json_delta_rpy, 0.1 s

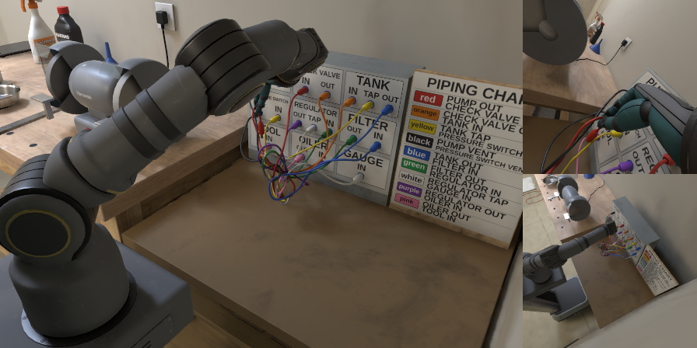R 584 81 205, 0 28 -96, 54 81 23, 0, tips 13 33 106, 14 44 106, 6 38 53. Base. Camera -119 -444 550, 69 51 -51, 59 -81 -1

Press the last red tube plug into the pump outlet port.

{"arm": {"rotation": {"roll": 0.0, "pitch": 0.4, "yaw": 0.0}}}
